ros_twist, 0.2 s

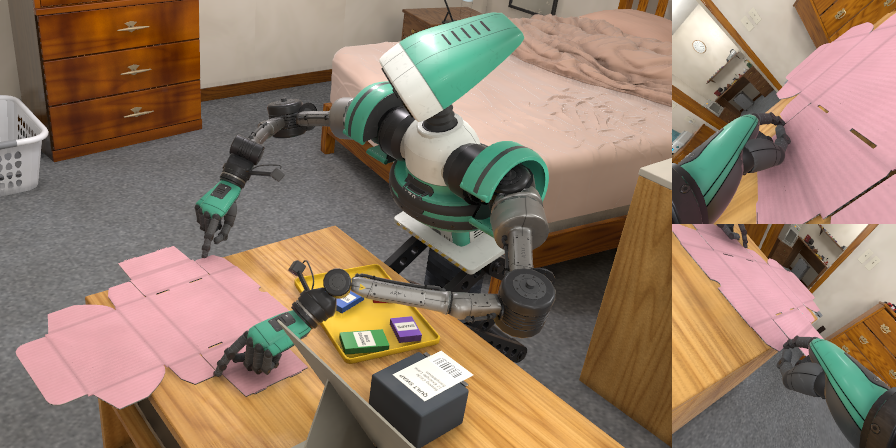R 535 -205 821, 10 5 -99, 91 41 11, 0, tips 33 78 95, 29 113 120, 5 40 64, -10 37 58, -22 37 54. L 683 211 812, 28 -3 -96, -96 6 -28, 0, tips 33 -78 95, 28 -111 121, 5 -40 64, -10 -38 58, -22 -37 55. Base. Camera 1216 1119 1717, -53 -69 -49, -82 57 7

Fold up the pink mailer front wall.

right_twist: {linear: {x: -0.010, y: -0.015, z: 0.013}, angular: {x: 0.00, y: 0.00, z: 0.00}}
right_gripper: {position: 0.000}
right_thumb: {thumb_x: 0.000, thumb_y: 0.000, thumb_z: 0.000}
right_index: {index_x: -0.003, index_y: -0.006, index_z: 0.004}
right_middle: {middle_x: 0.000, middle_y: 0.000, middle_z: 0.000}
right_ring: {ring_x: 0.000, ring_y: 0.000, ring_z: 0.000}
right_little: {little_x: 0.000, little_y: 0.000, little_z: 0.000}
left_twist: {linear: {x: 0.006, y: 0.003, z: 0.004}, angular: {x: 0.00, y: 0.00, z: 0.00}}
left_gripper: {position: 0.000}
left_thumb: {thumb_x: 0.000, thumb_y: 0.000, thumb_z: 0.000}
left_index: {index_x: 0.002, index_y: 0.005, index_z: 0.003}
left_middle: {middle_x: 0.000, middle_y: 0.000, middle_z: 0.000}
left_ring: {ring_x: 0.000, ring_y: 0.000, ring_z: 0.000}
left_little: {little_x: 0.000, little_y: 0.000, little_z: 0.000}
cmd_vel: {linear: {x: 0.000, y: 0.000}, angular: {z: 0.00}}
